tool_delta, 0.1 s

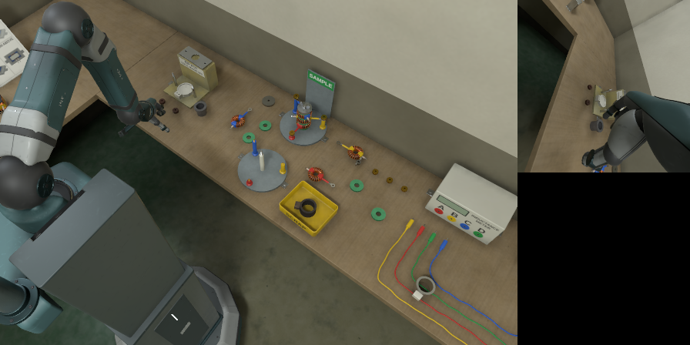R -383 1107 905, 39 91 11, -27 0 96, 47, tips 15 5 125, 15 89 126, 6 44 74. Base. Camera 1279, -4 85 52, 100 5 0

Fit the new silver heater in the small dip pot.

R500500500500500500500t500500500i500500500m500500499 B455500493
